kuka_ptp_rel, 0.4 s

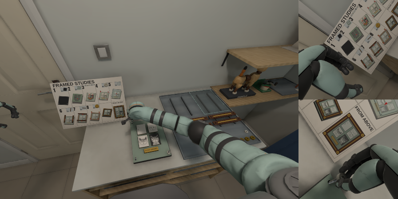R joints 50 15 -55 71 42 -72 68, 542 6 71, 0 1 -100, 97 25 0, 10, tips 13 26 105, 20 49 106, 5 49 105. L joints 34 104 -38 105 115 -52 15, 440 447 312, 0 0 -100, -97 25 0, 30, tips 12 -18 104, 17 -61 105, 4 -61 105. Torso joints 381. Base. Head -12 42. Camera 84 -14 667, 71 -15 -69, -20 -98 1

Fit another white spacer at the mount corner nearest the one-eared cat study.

R: PTP_REL {A1 0.30, A2 -0.83, A3 -0.53, A4 -1.54, A5 -0.90, A6 0.17, A7 -0.11}
R: GRIP(0.0)
L: GRIP(30.7)
